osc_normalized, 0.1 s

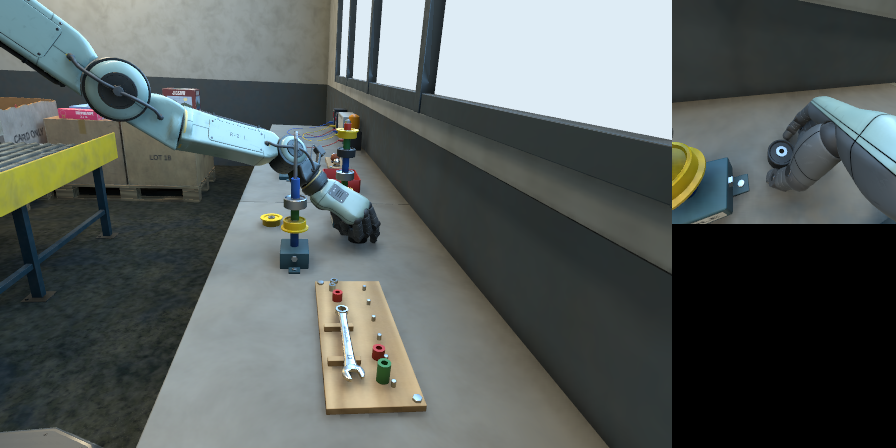R 840 230 20, 30 36 -88, 77 -64 0, 39, tips 19 16 149, 20 97 150, 8 52 89, -13 48 80. Camera 621 -691 394, 16 92 -35, 99 -16 5

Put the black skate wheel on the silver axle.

[0.000, 0.000, 0.000, 0.000, 0.000, 0.000, 0.41, 0.000, 0.008, 0.000, 0.000, -0.012, 0.000, 0.000, 0.000, 0.000, 0.000, 0.000, 0.000]
